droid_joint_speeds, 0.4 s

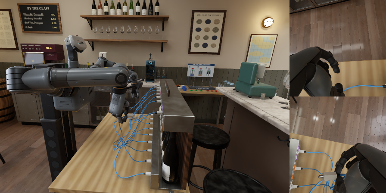R joints 78 105 -72 101 -67 94 -47, 467 -334 337, 22 60 -77, -43 -65 -63, 0, tips 15 36 107, 24 53 109, 6 45 63, -14 42 57. L joints 73 117 -97 103 -76 64 -59, 426 469 184, 36 -48 -80, 41 -69 60, 11, tips 17 -27 108, 26 -66 109, 6 -44 75, -13 -40 67. Torso joints 666. Base. Camera 601 -997 636, -7 96 -28, 100 8 2

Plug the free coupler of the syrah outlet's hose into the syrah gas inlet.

[0.13, -0.46, -0.14, -0.64, -0.12, 0.06, -0.18, 0.99, 0.000, 0.000, 0.000, 0.000, 0.000, 0.000, 0.000, 0.000, 0.000, 0.000, 0.000, 0.000, 0.00, 0.01, 0.00, 0.01, 0.00, 0.00, 0.00, 0.88, 0.000, 0.000, 0.000, 0.000, 0.000, 0.000, 0.000, 0.000, 0.000, 0.000, 0.000, 0.000, 0.000, 0.000, 0.000, 0.002]
